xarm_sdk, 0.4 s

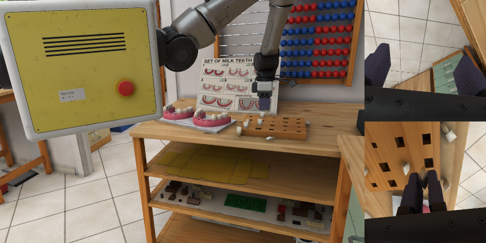R 140 -623 901, 0 -1 -100, -78 63 0, 12. L 448 15 1140, 0 0 -100, 0 -100 0, 94. Base. Camera -673 18 1196, 89 -32 -32, -36 -93 -6
right.set_servo_cartesian([140.4, -623.5, 900.7, -179.8, -0.3, -128.9])
right.set_gripper_position(107)
left.set_servo_cartesian([448.5, 15.2, 1140.3, -180.0, 0.0, 0.0])
left.set_gripper_position(850)
base.move(0.0, 0.0, 0.0)

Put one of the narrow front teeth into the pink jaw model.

right.set_servo_cartesian([235.5, -531.8, 900.1, -179.7, 0.0, -121.5])
right.set_gripper_position(62)
left.set_servo_cartesian([448.6, 15.3, 1140.3, -180.0, 0.0, 0.0])
